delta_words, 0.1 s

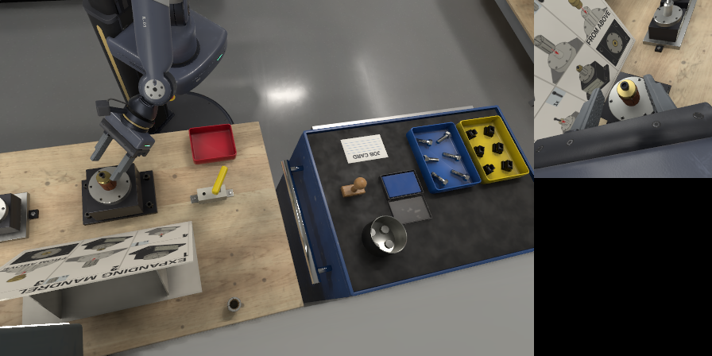R -271 748 318, -54 59 -60, -74 0 67, 59. Base. Camera 936, 13 92 38, 99 -14 0

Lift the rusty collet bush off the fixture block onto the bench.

R right 0 tipaway 0 B500500500
